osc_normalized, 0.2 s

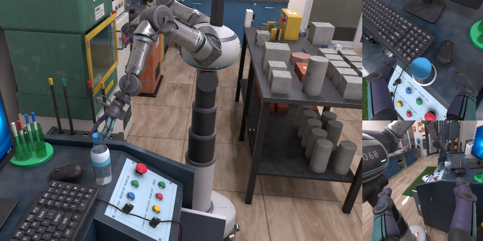R 319 -99 1128, -33 94 -7, 94 33 -5, 83, tips 0 -50 96, 8 49 97, -8 49 97. L 345 510 1039, 52 47 -72, 52 -83 -17, 74, tips 0 42 96, 8 -40 97, -8 -45 97. Camera 93 1337 1573, 1 -87 -50, -100 -3 4

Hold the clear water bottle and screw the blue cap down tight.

[0.002, 0.000, 0.004, -0.029, -0.011, 0.000, -1.00, 0.000, 0.000, 0.000, 0.000, 0.000, 0.000, 0.000, 0.000, 0.000, 0.004, 0.000, -0.008, -0.002, -0.027, 0.000, -0.75, 0.000, 0.000, 0.000, 0.000, 0.000, 0.000, 0.000, 0.008, 0.000]
